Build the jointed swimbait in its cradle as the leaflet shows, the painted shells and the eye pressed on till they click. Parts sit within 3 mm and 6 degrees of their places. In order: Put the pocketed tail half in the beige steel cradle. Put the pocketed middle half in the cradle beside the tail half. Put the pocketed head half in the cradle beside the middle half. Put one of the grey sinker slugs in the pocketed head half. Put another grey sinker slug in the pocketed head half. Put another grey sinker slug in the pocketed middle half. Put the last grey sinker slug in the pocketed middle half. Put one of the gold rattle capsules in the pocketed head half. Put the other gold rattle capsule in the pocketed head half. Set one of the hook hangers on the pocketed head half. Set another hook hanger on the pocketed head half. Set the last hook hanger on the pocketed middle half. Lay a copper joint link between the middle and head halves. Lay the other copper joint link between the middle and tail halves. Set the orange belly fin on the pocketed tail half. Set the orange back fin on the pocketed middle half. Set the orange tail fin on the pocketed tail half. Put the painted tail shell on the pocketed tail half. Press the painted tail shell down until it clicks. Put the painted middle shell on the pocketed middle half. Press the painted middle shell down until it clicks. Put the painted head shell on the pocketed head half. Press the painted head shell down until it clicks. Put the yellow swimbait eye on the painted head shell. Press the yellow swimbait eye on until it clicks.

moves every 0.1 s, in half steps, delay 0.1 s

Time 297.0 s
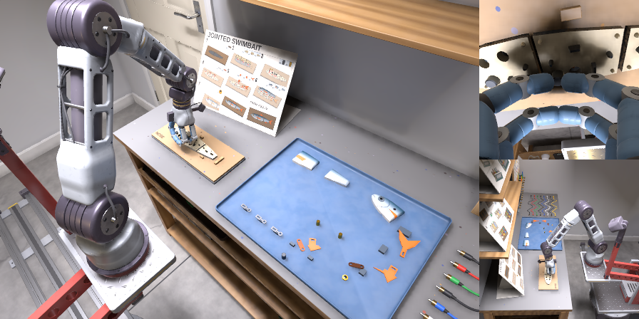C546 R430691463482597486561500421006t519488631i518510631m482505630r482493629e416562412

hold
R500500500
hold
Ri500491495
Rt500503498i500496497m500497498r500503498
Rt500499500i500499500m500499500r500501500
R500498500i500501500m500501500r500499500
R500496500t500499500
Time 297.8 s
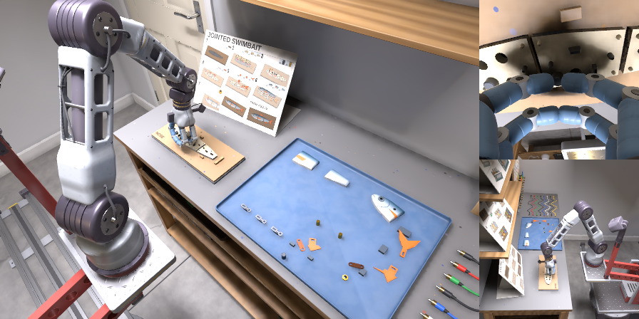C546 R430692463482597486561500421006t519488631i518510631m482506630r482493630e416562413

R500492500t500498500i500502500m500501500r500499500
R500486500t500496500i500504500m500507500r500495500
R501476499t500495500i500506500m500509501r500492501
R503464494t500497500
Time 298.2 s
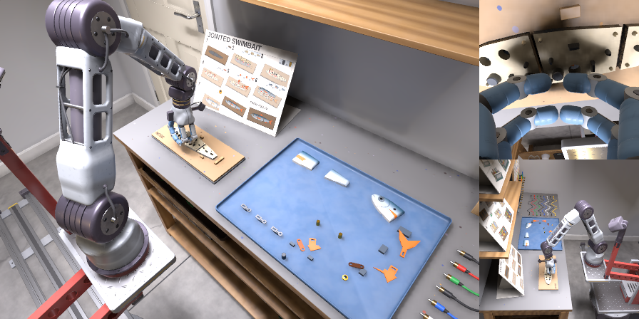C546 R430690463482597486561500421012t519485631i518513631m482509630r482490630e415561412

R516456477500502500500m500505500
R534456449500504500500t500501500r500498500
R551468423500504500500
R562484405499504501500m500501500
